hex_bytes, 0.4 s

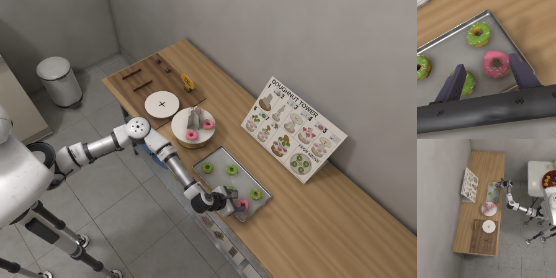R 193 1184 468, 70 65 30, 38 1 -92, 68. Base. Camera 1247, 5 84 54, 100 -6 0

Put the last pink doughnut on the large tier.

7E18CF8487B881D83560E800800800
